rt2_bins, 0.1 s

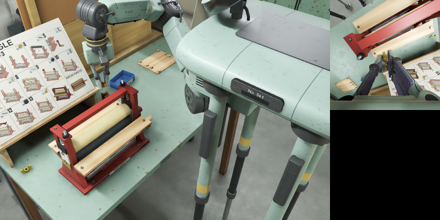R 513 191 280, 1 2 -100, 44 90 2, 13. Base. Camera -205 701 928, 48 -56 -67, -76 -65 0

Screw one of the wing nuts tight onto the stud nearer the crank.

0 122 116 137 128 129 140 254 128 128 128
